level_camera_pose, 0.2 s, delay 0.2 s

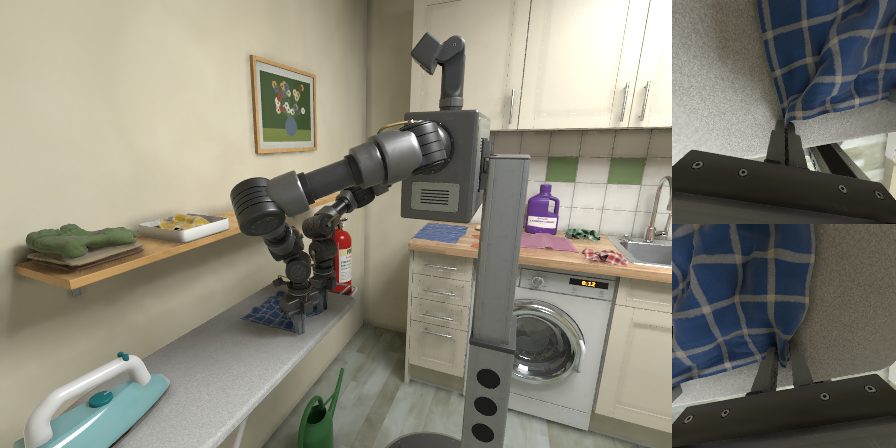R -52 559 1124, -3 100 1, 44 1 90, 18. L -111 552 963, -2 100 9, 75 -5 66, 2. Base. Camera 1451, 0 23 97, 100 1 0
R487640531497600501544501590018 L472638491498600509575495566002 B500500500

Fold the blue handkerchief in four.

R487640531496600501544500590012 L472638491498600509575495566000
